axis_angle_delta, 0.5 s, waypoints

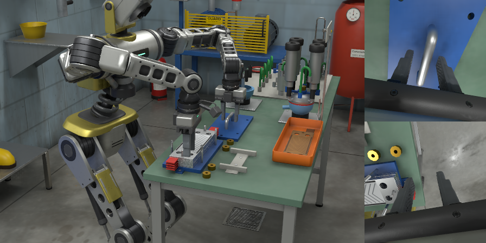R 450 -159 102, 0 0 -100, 37 -93 0, 38. L 300 306 26, -1 0 -100, 96 28 0, 40. Base. Camera 1244 -1231 708, -57 74 -36, 80 61 0

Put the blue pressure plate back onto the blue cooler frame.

right position: 0.0 0.0 0.0
left position: 0.0 0.0 -0.1; rotation: -0.79 -0.61 0.03 0.1; gripper: 0.0
base: 0.0 0.0 0.0
